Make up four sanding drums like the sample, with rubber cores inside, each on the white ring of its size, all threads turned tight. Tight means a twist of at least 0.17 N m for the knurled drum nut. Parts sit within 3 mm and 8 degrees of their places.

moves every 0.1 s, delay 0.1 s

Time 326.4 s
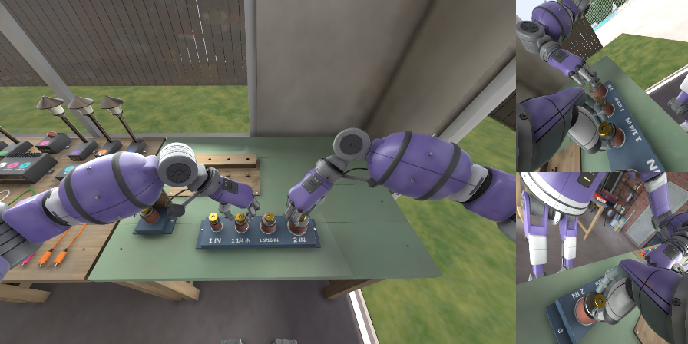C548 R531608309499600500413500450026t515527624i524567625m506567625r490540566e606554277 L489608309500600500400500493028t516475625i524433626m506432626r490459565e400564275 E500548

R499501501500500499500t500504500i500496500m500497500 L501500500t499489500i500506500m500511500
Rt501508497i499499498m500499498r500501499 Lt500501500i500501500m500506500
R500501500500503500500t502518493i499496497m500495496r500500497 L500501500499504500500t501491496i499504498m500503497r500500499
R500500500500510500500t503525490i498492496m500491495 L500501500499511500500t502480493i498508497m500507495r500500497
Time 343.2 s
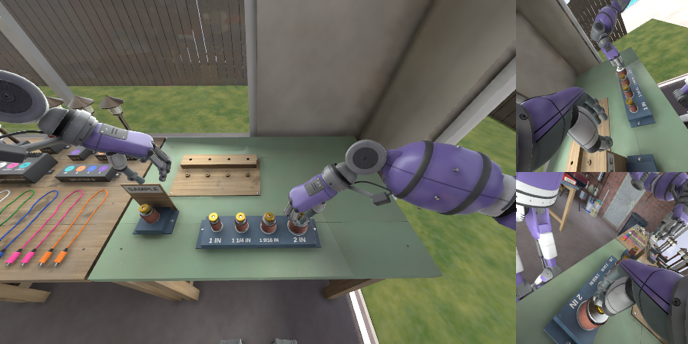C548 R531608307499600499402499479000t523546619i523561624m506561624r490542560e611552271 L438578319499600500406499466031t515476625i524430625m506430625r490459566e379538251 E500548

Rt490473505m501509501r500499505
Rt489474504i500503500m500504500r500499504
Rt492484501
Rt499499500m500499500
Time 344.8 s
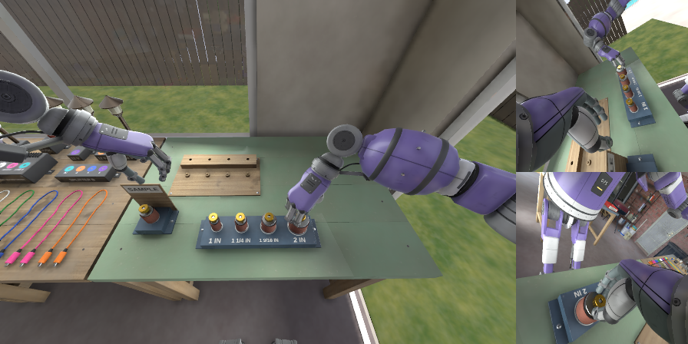C548 R531608309500600500422500438023t515527625i524566625m507565625r490540566e603554280 L438578319499600500406499466031t515476625i524430625m506430625r490459566e379538250 E500548

R500500499500508500500t501506498i499500500m500500499r500500499
R500501500500515500500t502516494i499498498m499496496r500500497
R500501500500519500500t503521492i499495497m499493495e512496489
R500500500500520500500t502515495i499495498m499493497r500500497
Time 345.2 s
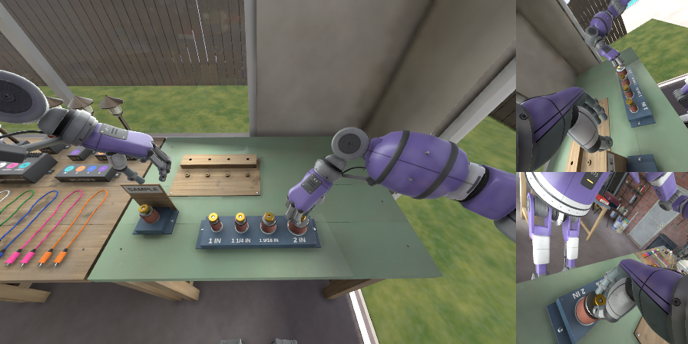C548 R531608309500600500412500453017t514531624i524564625m506564624r490540564e606553277 L438577319499600500406499466031t515476625i524430625m506430625r490459566e378538250 E500548

R499499500500520500500t502515496i499492498m500491498r500500497
R499499500500518501500t503514496r500500497
R499500500500511501500t505515496m500491497r500500497
Rt506519494i498493498m500491496r500500497
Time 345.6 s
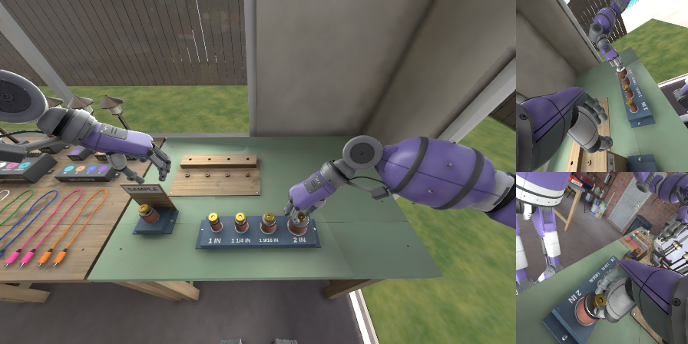C548 R531608309500600500403500476017t512530624i524562625m506563625r490540560e610552272 L438577319499600500406499466031t515476625i524430625m506430625r490459566e378538250 E500548

Rt506518494
Rt506521493r500501498
R500500499500501500500t506524492i499491497m499490496r500501498
R500500500500508500500
R500500500500515500500r500501499
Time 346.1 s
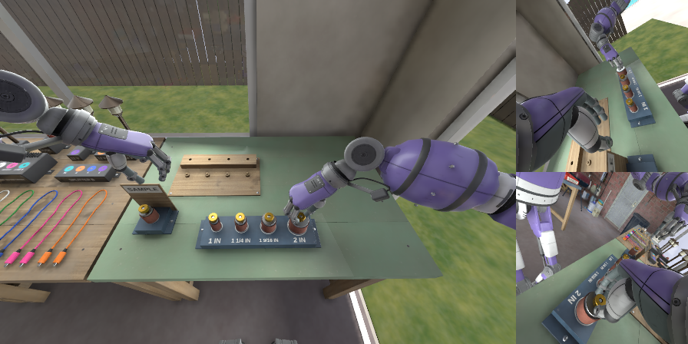C548 R531608309500600500403500477017t513531624i523562625m506562625r490541557e611552272 L438577319499600500406499466031t515476625i524430625m506430625r490459566e378538250 E500548

R499500499500519500500t507524492i498491497
R499500500500520500500
R499500500500520500500t510524491m500489495r500501499
R499500500500518500500
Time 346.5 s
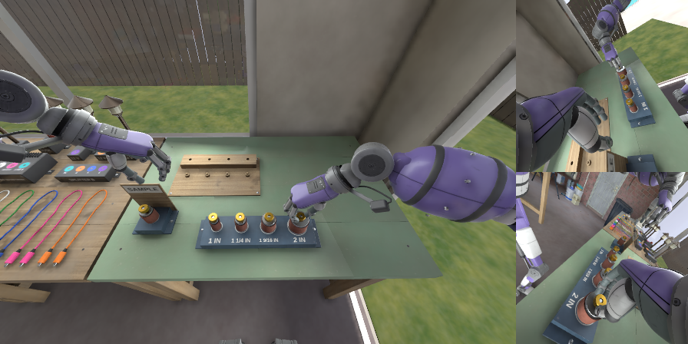C548 R531608309500600500400500506016t510531624i524561624m506563625r490542556e614551267 L438577319499600500406499466031t515476625i524430625m506430625r490459566e378538250 E500548

R499500500500511500500
R500499500500504500500t513524491m499488495
hold
hold
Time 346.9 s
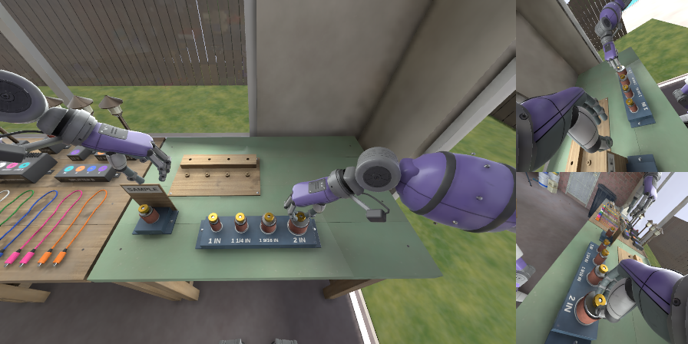C548 R531608309500600500402500520015t511532624i524562625m507562624r490543555e615551265 L438577319499600500406499466031t515476625i524430625m506430625r490459566e378538250 E500548

R500500499t512523491i497489496m499490495
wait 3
Rt511520493i498490497m500493497
Rt505508498i499496499m500497499
Rt500499500i500501500m500501500
Rt500499500m500501500
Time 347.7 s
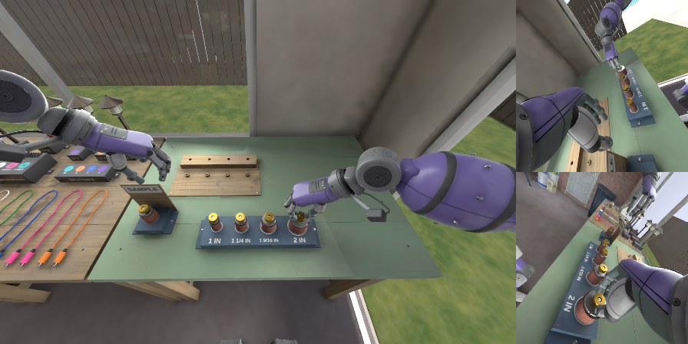C548 R531608310500600500402500520016t512531624i523563625m506561624r490543555e615551265 L438577319499600500406499466031t515476625i524430625m506430625r490459566e378538250 E500548

Rt501499500i500502500m500502500
Rt501499500i500502500m500502500
R500500500t501498500i500502500m500502500
Ri500501500
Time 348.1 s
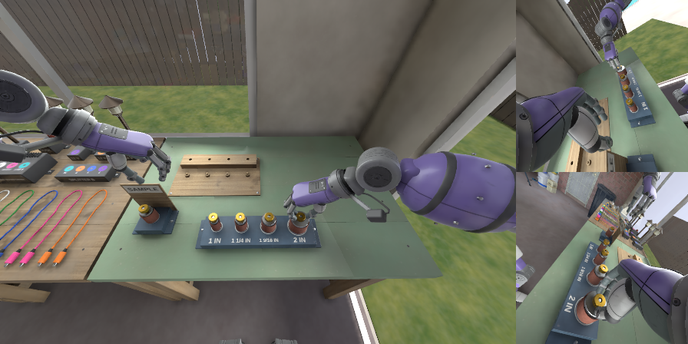C548 R531608309500600500402500520021t511529624i524565625m506564624r490543555e615551265 L438577319499600500406499466031t515476625i524430625m506430625r490459566e378538250 E500548

Ri500499500
R500500500500495500500t501499500i500499500r500499502
R500500499500487500500t502499500i500501500m500501500r500499505
R501500499500471500500t503499500m500502500r500497506
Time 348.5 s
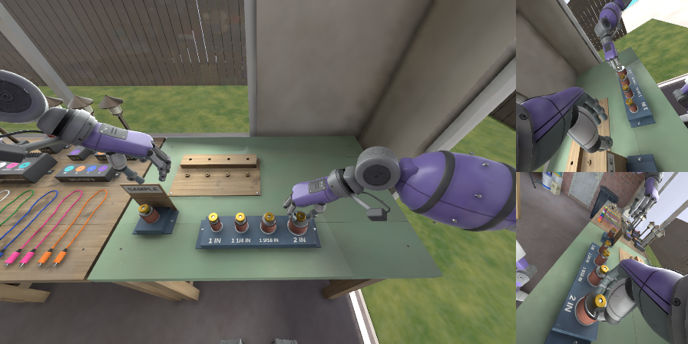C548 R531608309500600500401500514023t512527624i524565625m506565624r490542556e615551266 L438577319499600500406499466031t515476625i524430625m506430625r490459566e378538250 E500548

R500500500500455500500r500498506
R500500501500447500500r500499504
R499500501500445500500m500501501r500500503
R499499500500462500500r500500502
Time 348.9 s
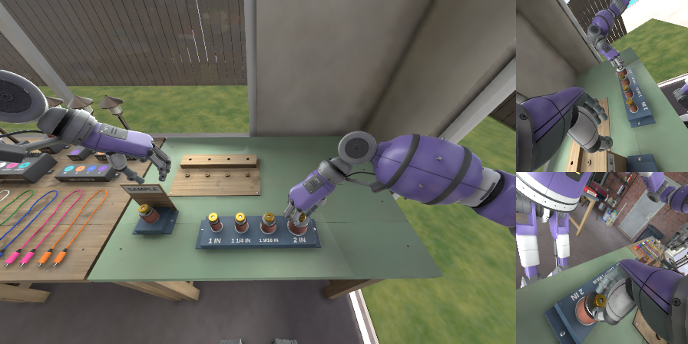C548 R531608309499600500413499451026t514526624i524567625m506567624r490540563e608554275 L438577319499600500406499466031t515476625i524430625m506430625r490459566e378538250 E500548

R500499500500484499500t500500501r500500502
R501500499500497499500
hold
Rt501502500i500499500m500498500
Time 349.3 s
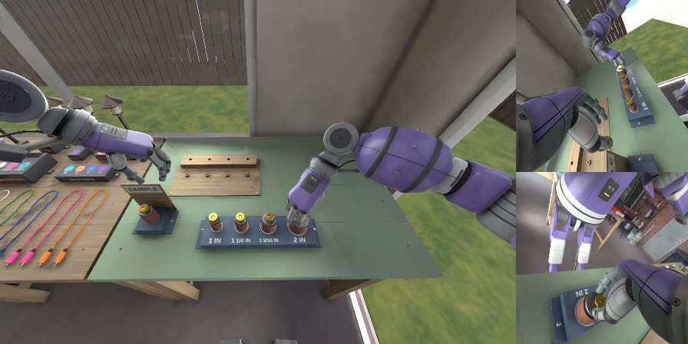C548 R531608309500600500428500431026t514526625i524567625m506568625r490540566e601555282 L438577319499600500406499466031t515476625i524430625m506430625r490459566e378538250 E500548

Rt501506500i500494500m500493500
R499500500i500490500m500493500
Rt500501500i500496500e501497501
Rt500503499m500499499
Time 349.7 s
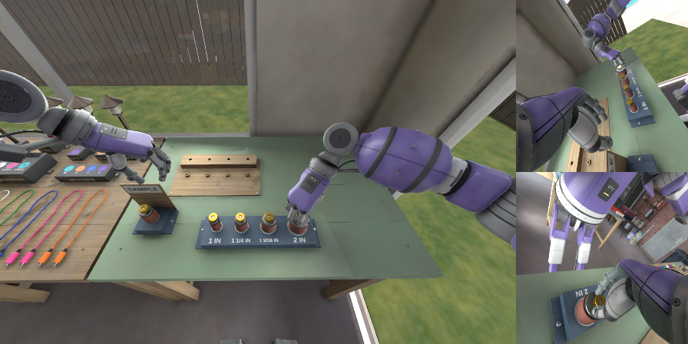C548 R531608309500600500428500431019t515528625i524561626m506562626r490540566e601555282 L438577319499600500406499466031t515476625i524430625m506430625r490459566e378538250 E500548

R500501500t501513497i499498499m500496498r500500499
Rt502524492i499492497m500491496r500500497
Rt503531488i498487495m500486494
Rr500500497
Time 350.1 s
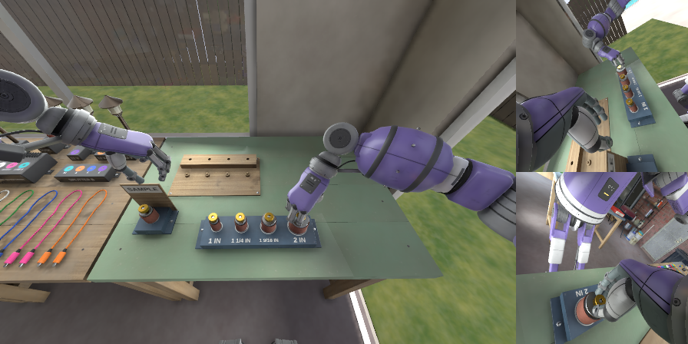C548 R531608309500600500427500431016t515531624i524561625m506562625r490540563e601554282 L438577318499600500406499466031t515476625i524430625m506430625r490459566e378538250 E500548

Rr500500497
hold
Rr500500497
hold
R500500499500507500500r500501497
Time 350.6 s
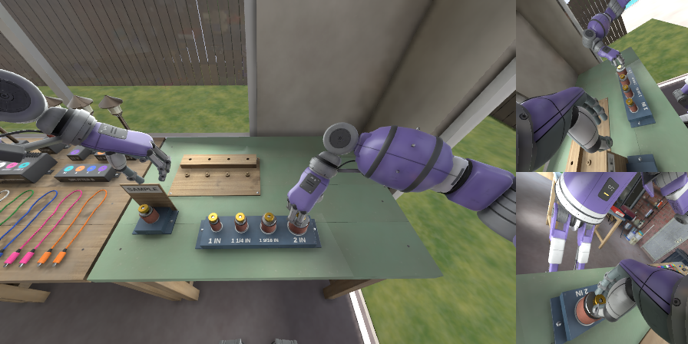C548 R531608309500600500427500431016t515531624i524561625m507562625r490540559e601554282 L438577318499600500406499466031t515476625i524430625m506430625r490459566e378538250 E500548

R500500499500515500500
R500500499500519500500
R499500500500520500500t505529489m499485493r500501499
R499500500500520500500
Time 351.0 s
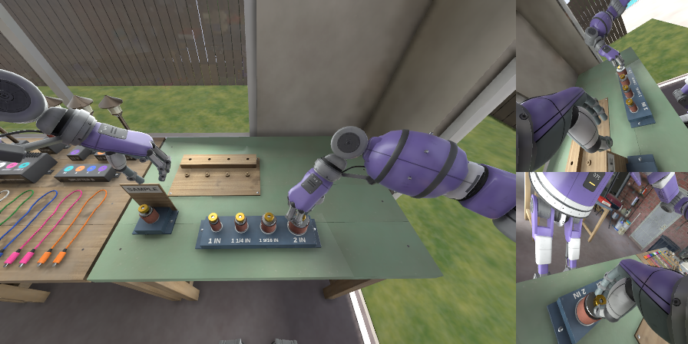C548 R531608309500600500414500448016t512531624i524560625m507563626r490541557e605554278 L438577319499600500406499466031t515476625i524430625m506430625r490459566e378538250 E500548

R499500500500519501500
R499500500500513501500t509529489r500501499
hold
Rt512530488
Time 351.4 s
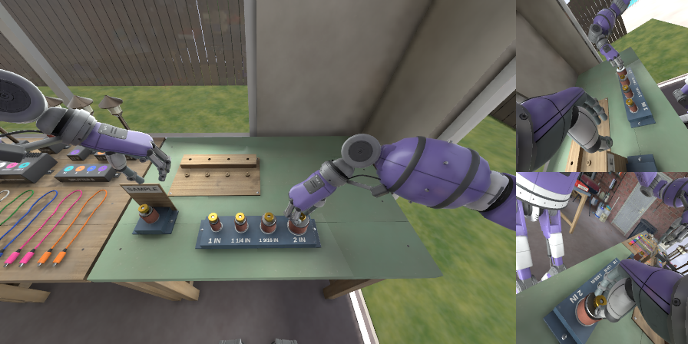C548 R531608309499600500405499469016t510530624i524559624m508563626r490542556e609553273 L438577319499600500406499466031t515476625i524430625m506430625r490459566e378538250 E500548

hold
R499500501500501500500
R499500501500507500500
R499500501501515500500t505529488i498491497m498484492e508494492
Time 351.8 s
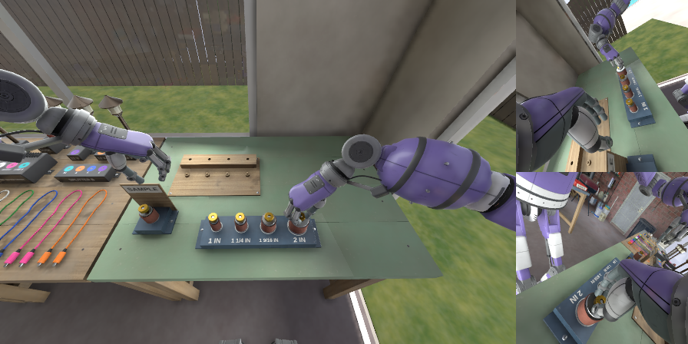C548 R531608309500600499405499470015t517531625i524558624m508563625r490543556e609553273 L438577319499600500406499466031t515476625i524430625m506430625r490459566e378538250 E500548

R499499501501519500500
R500499502500520500500
R500500502500514500500
hold
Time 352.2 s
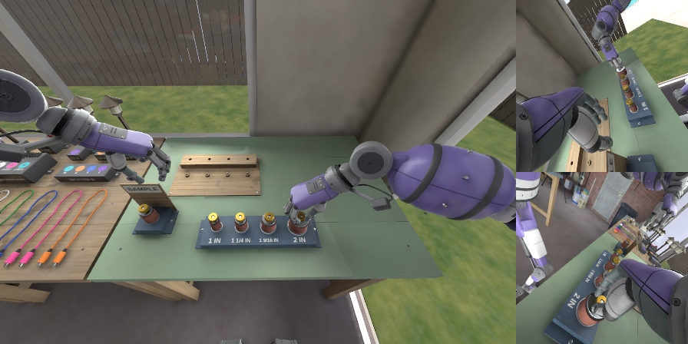C548 R531608308500600499400500497010t522535623i523556624m508563625r490543556e613551269 L438577319499600500406499466031t515476625i524430625m506430625r490459566e378538251 E500548

Rt497523491m497482492
Rt493513494i499493497m498487494
R501500501500500500500m499487495
Ri498491497
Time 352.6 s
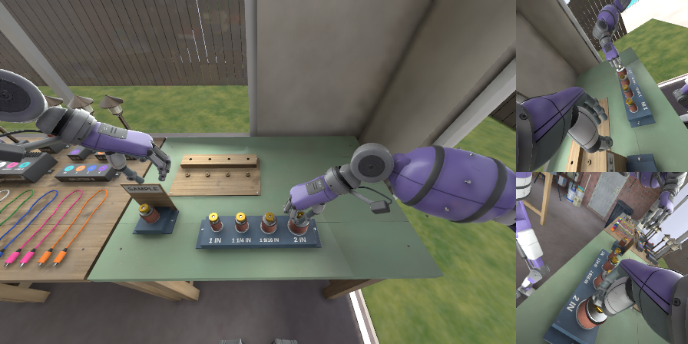C548 R530608308499600499400499498000t525548619i523556624m506559624r490543556e613552268 L438577319499600500406499466031t515476625i524430625m506430625r490459566e379538250 E500548

Rt494512495i498490497
Ri498489496m499488494
R500500500500500500500t494513494m499487494
Rt494514494i499488496
hold
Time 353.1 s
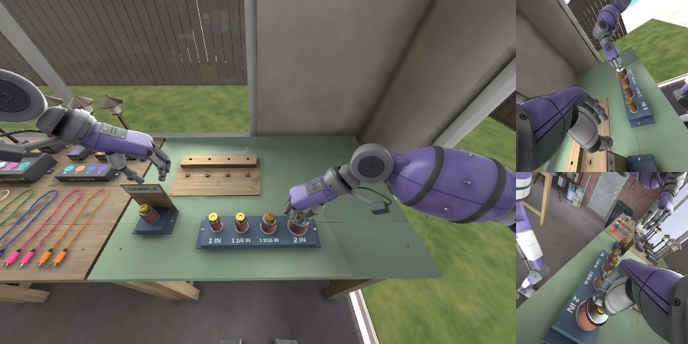C548 R530608307499600499400499498000t524548620i523556624m506557624r490543556e613552268 L438577319499600500406499466031t515476625i524430625m506430625r490459566e379538250 E500548

Rm499489495
Rt495512493i497487495m499489495
R503500501500501499500t496512493m499489495
R505500503501511499500t495505495i498492496m499493496r500500501
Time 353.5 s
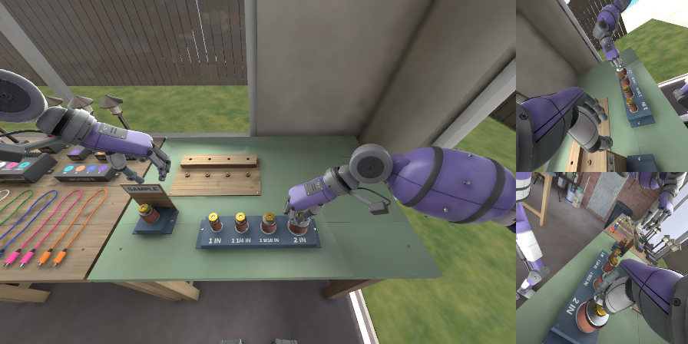C548 R529608307499600499400499499000t523550619i524557625m506554624r490543556e613552268 L438577318499600500406499466031t515476625i524430625m506430625r490459566e379538250 E500548

R507500506501524499500t493490501i500502499m500503499r500499505
R508500506501532499500t492476504i501511501m500512501r500498508
R507500505501533499500t491473506i501513502m501512501r500500507
R506501504501533499500t489471506i500509501m500510501r500499505
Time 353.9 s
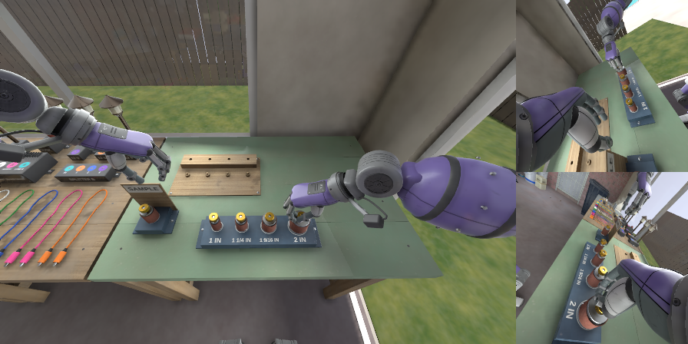C548 R530607308499600499406499533003t523545618i524564626m506562625r490541562e616551265 L438577319499600500406499466031t515476625i524430625m506430625r490459566e379538251 E500548

R504503504500533499500t488474505m500504500r500499503
R500502502500532500500t494489502
R499500500500532500500t500502501i500499500m500499500
R500499500501522500500t503507500
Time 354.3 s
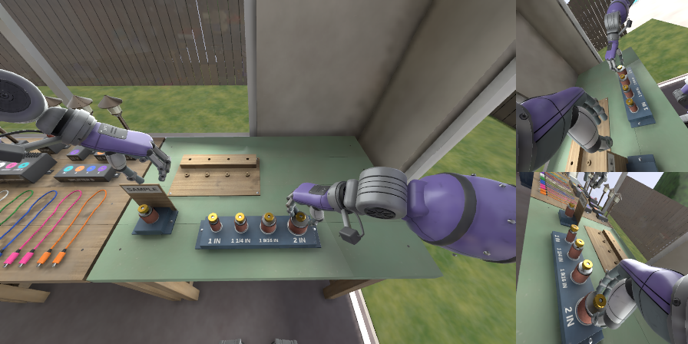C548 R531608309500600500436500577036t512518625i524570626m506569625r490540566e616555261 L438577318499600500406499466031t515476625i524430625m506430625r490459566e378538250 E500548

R501499500501509500500t503507499
hold
Rt501503500i500499499
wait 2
R500500500500493500500
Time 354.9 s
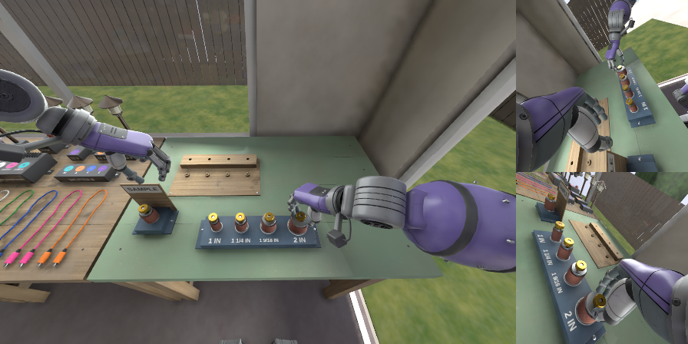C548 R531608309500600501443499582027t515526624i524568625m506568625r490540566e616556261 L438577318499600500406499466031t515476625i524430625m506430625r490459566e378538250 E500548

R501500500499485500500
R501501500499473500500e505482503
R501501500500463499500
R501500501500458500500
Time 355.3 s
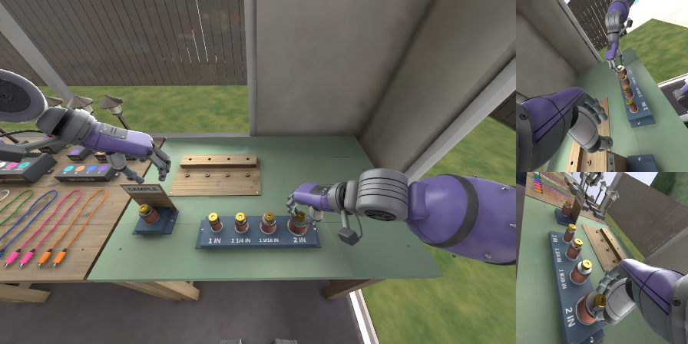C548 R531608309500600500421500561027t515526624i524568625m506568625r490540566e617550262 L438577318499600500406499466031t515476625i524430625m506430625r490459566e378538250 E500548

R500499501500456501500
R499499501500455501500
R499500500500451500500
R499500500500447500500
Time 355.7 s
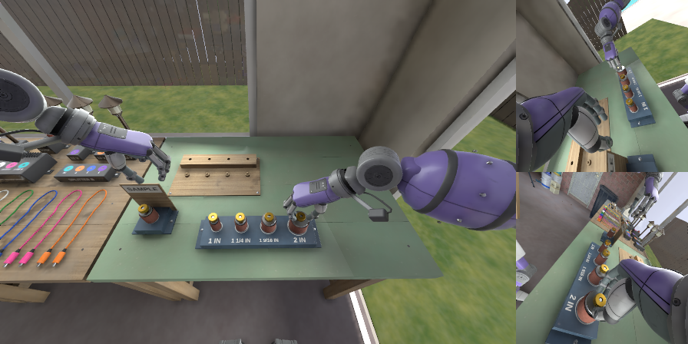C548 R531608309500600500400500499027t515526624i524568625m506568625r490540566e612550270 L438577318499600500406499466031t515476625i524430625m506430625r490459566e378538250 E500548

R499499499500447500500
R500499499500452500500e471502531
R500500500500471500500
R500500500500490499500
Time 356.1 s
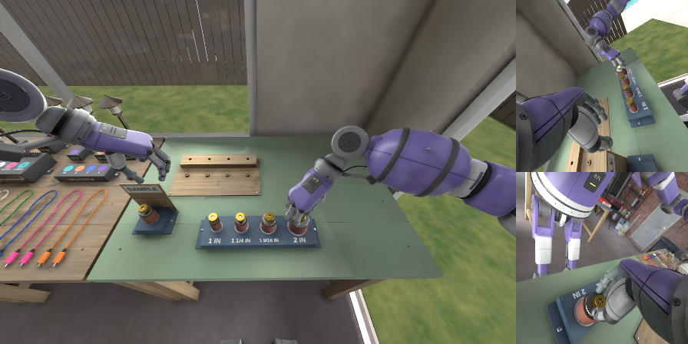C548 R531608309499600500425499434027t515526624i524568625m506568625r490540566e602552282 L438577319499600500406499466031t515476625i524430625m506430625r490459566e379538250 E500548

hold
hold
Rt500503500i500497500m500497500
R499501500t500508500i500492500m500491500
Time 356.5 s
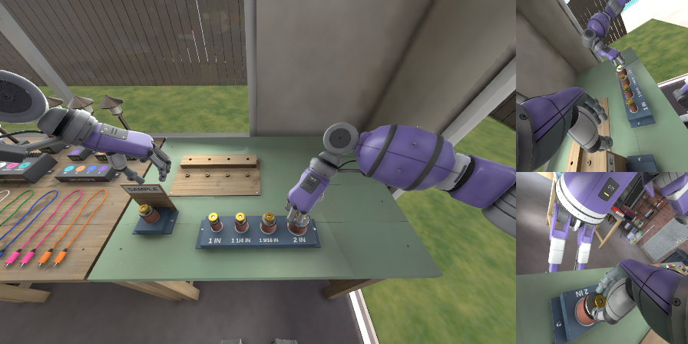C548 R531608309500600500427500431026t515527624i524567625m506567625r490540566e602552282 L438577319499600500406499466031t515476625i524430625m506430625r490459566e378538250 E500548

Rt500502500i500498500m500499500
Rt501510497i499497499m500497498r500500499
Rt502520493i498494497m500494496r500500497
Rt503526490i498490496m499489495
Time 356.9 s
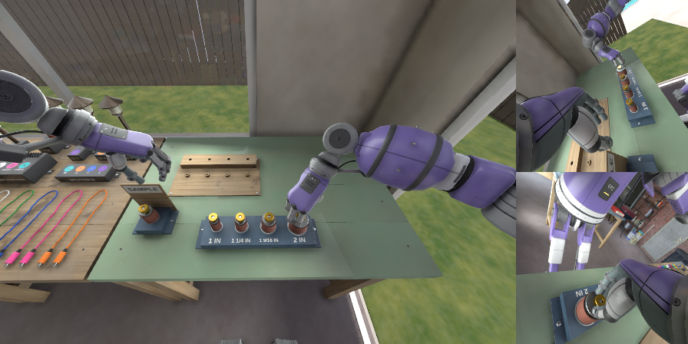C548 R531608309500600500427500431018t516531624i523563625m506564625r490540565e602552282 L438577319499600500406499466031t515476625i524430625m506430625r490459566e378538250 E500548

Rt501520493i499491497m499490496r500500497
Rt501517495i499492498r500500497
Rt501520493i499491497m500489495
Rt501518494i499492498m500490496r500500497
Ri499493498m500491497
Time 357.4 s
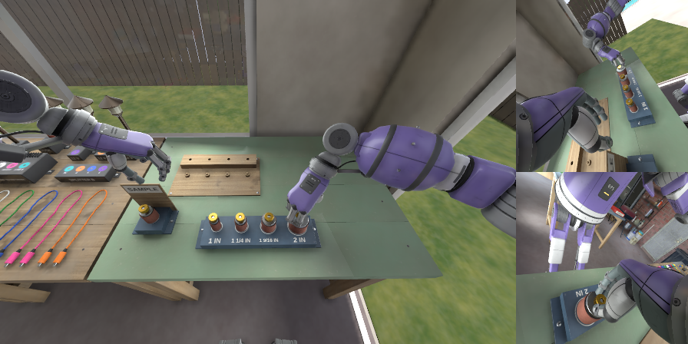C548 R531608309500600500427500431017t516531624i523562624m506564624r490540560e602552282 L438577319499600500406499466031t515476625i524430625m506430625r490459566e378538250 E500548

R500500500500501500500t500517495i499494498r500501497
R500500500500508500500t500518494i499493498
R499500500500516500500t500516495i499494498r500501498
R500500500500519501500r500501498
